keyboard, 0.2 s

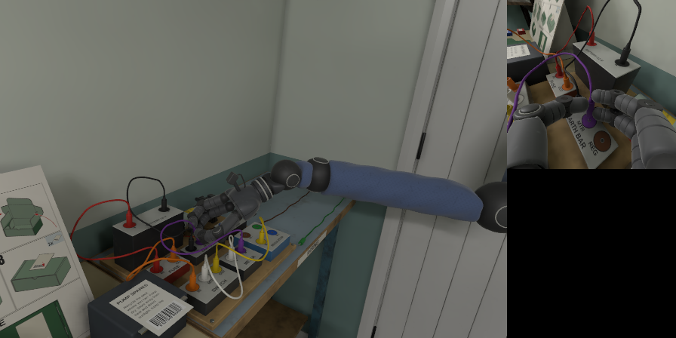R -106 419 715, -80 50 -32, -37 0 93, 4, tips 0 -16 159, 15 9 160, -15 13 160. Base. Camera 1304, 3 33 94, 100 -8 0

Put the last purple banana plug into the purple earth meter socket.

> d6 w3 x4 index 0 0 1
